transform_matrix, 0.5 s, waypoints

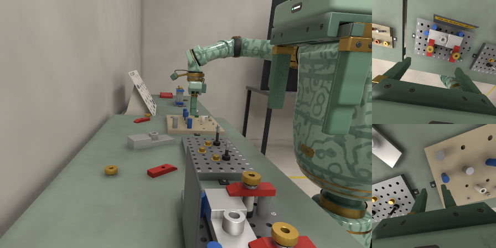R 451 -314 82, 0 1 -100, -8 -100 -1, 36. L 420 343 224, 0 -1 -100, 0 -100 1, 110. Base. Camera 582 597 269, -11 -96 -25, -99 10 6
right matrix: 0.997 -0.080 0.001 0.451 -0.080 -0.997 0.009 -0.314 0.001 -0.009 -1.000 0.082; gripper: 0.036
left matrix: 1.000 -0.002 -0.005 0.420 -0.002 -1.000 -0.007 0.343 -0.005 0.007 -1.000 0.224; gripper: 0.110
base: 0.000 0.000 0.000

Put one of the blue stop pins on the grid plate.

right matrix: 1.000 -0.008 0.001 0.458 -0.008 -1.000 0.005 -0.350 0.001 -0.005 -1.000 0.064
